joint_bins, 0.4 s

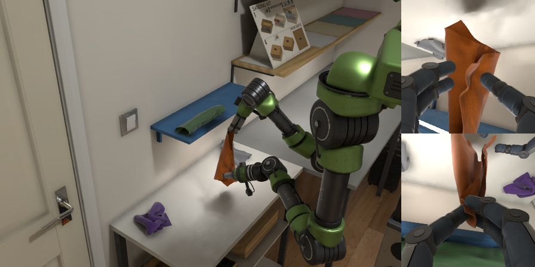R joints -30 22 115 -50 -110 -104, 575 -49 343, 37 9 -92, -38 92 -6, 0, tips 0 -5 146, 12 5 147, -12 7 147. L joints -36 -9 109 -52 -60 -54, 533 -7 169, 69 -44 -57, 53 85 -1, 30, tips 0 23 145, 12 -23 147, -12 -24 147. Torso joints 715. Camera -189 1071 1093, 55 -67 -50, -76 -64 1

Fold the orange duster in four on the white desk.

128 128 128 128 128 128 0 128 128 128 128 128 128 128 128 128 128 129 126 128 129 129 61 128 128 128 128 127 128 128 128 128 128
